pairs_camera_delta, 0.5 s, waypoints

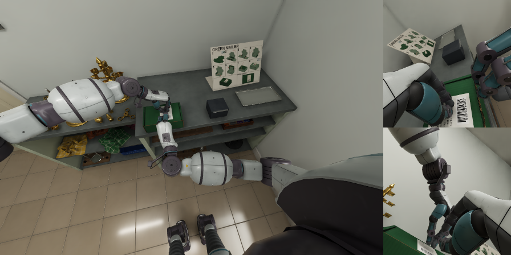R -145 -31 687, -14 -46 88, -8 -88 -47, 16, tips 21 40 153, 30 76 155, 6 76 155. L -163 -102 774, 5 54 84, -86 46 -24, 0, tips 21 -51 152, 30 -65 155, 6 -63 154. Base. Camera 693, 0 -56 -83

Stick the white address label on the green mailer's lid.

R: position x=+0 y=+1 z=+0 rotation rx=-0.1 ry=+0.0 rz=+0.0 grip=+1 thumb thumb_x=+0 thumb_y=+0 thumb_z=+0 index index_x=+0 index_y=+0 index_z=+0 middle middle_x=+0 middle_y=-1 middle_z=+0 | L: position x=+6 y=+35 z=-4 rotation rx=-0.2 ry=+0.1 rz=+0.0 thumb thumb_x=+2 thumb_y=-6 thumb_z=-2 index index_x=-1 index_y=+7 index_z=-3 middle middle_x=+0 middle_y=+1 middle_z=+0 | base forward=+0 left=+0 turn_left=+0.0
